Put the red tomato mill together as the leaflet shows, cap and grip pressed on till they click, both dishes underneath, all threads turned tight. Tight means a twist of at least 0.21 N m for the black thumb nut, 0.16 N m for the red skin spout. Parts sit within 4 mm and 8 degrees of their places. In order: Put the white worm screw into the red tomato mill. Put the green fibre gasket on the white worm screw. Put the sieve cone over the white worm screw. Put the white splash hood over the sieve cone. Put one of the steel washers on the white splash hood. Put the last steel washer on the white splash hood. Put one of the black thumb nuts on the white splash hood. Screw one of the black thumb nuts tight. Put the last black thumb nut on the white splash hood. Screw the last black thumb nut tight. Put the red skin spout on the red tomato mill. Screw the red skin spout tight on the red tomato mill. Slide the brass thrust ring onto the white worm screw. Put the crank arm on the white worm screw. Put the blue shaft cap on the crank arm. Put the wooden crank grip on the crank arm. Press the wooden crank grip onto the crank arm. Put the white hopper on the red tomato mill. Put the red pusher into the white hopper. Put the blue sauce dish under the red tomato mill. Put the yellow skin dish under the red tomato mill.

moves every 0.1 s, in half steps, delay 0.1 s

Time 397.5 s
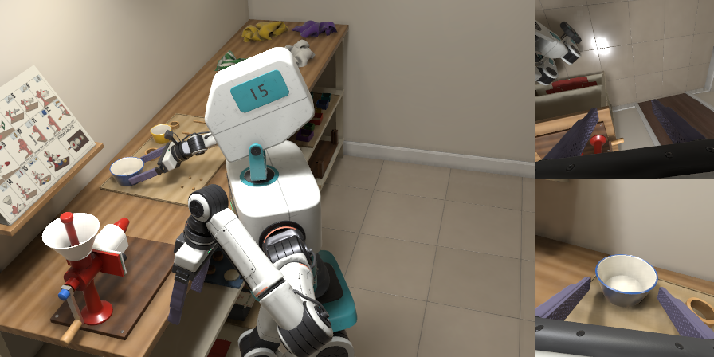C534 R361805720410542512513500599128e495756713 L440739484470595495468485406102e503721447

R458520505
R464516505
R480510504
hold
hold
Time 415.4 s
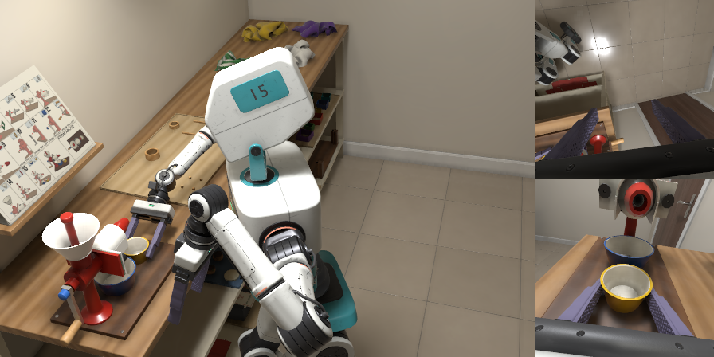C534 R380807606469542415406500534079e451753713 L440739484470595495468485406102e503721447

hold
hold
R503498503
R507492517
R512484532
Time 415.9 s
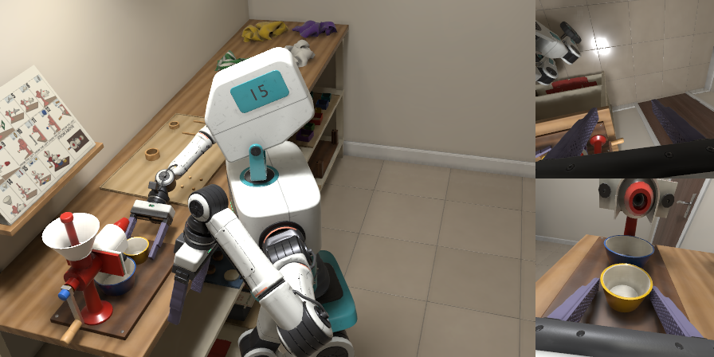C534 R380807606469542415406501534096e452753713 L440739484470595495468485406102e503721447

R516476545
R519470555502500499500
R520466557508496499500
R521462552517494501500
R518460543523494501500
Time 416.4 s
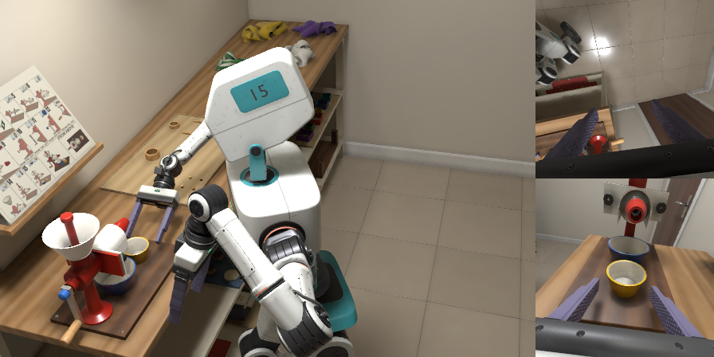C534 R385800619470544416406500533096e461740715 L440739484470595495468485406102e503721447

R517458532525492500500
R513466521521492500500
R507476515513496500500
R502488508506498500500
hold
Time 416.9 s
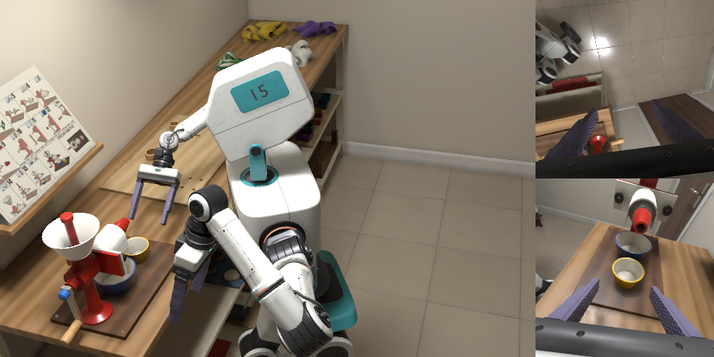C534 R389791627474560424404493527096e468730715 L440739484470595495468485406102e503721447

R499500498
hold
hold
hold
hold
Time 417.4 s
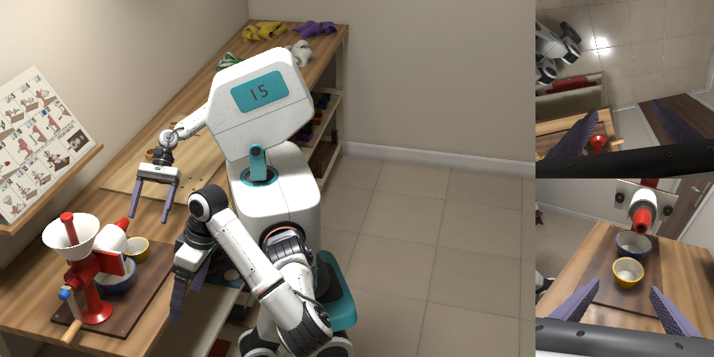C534 R389790627475561425404493527096e468730715 L440739484470595495468485406102e503721447

hold
hold
hold
hold
hold
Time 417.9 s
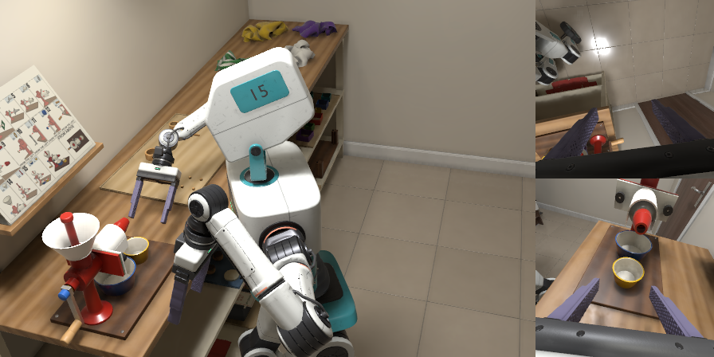C534 R389790627475561425404493527096e468730715 L440739484470595495468485406102e503721447

done
